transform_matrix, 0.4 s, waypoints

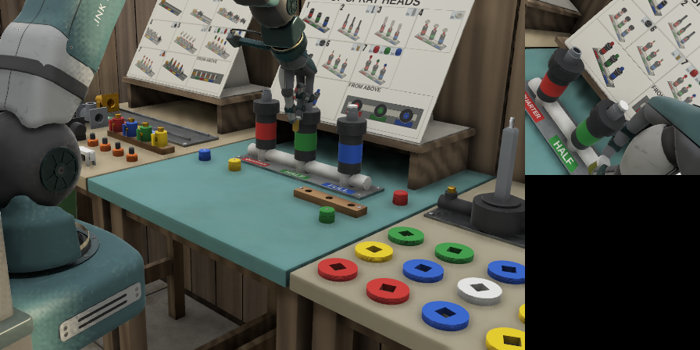R 672 30 144, 0 0 -100, 100 3 0, 5, tips 15 32 125, 16 59 126, 6 44 65. Base. Camera -337 -580 413, 78 53 -32, 57 -82 1
matrix: -0.026 1.000 0.002 0.672 1.000 0.026 -0.001 0.030 -0.001 0.002 -1.000 0.144; gripper: 0.005; thumb: 0.015 0.032 0.125; index: 0.016 0.059 0.126; middle: 0.006 0.044 0.065
base: 0.000 0.000 0.000

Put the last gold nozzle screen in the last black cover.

matrix: -0.139 0.990 -0.002 0.729 0.990 0.139 -0.001 0.112 -0.001 -0.002 -1.000 0.186; gripper: 0.000; thumb: 0.016 0.041 0.123; index: 0.018 0.050 0.124
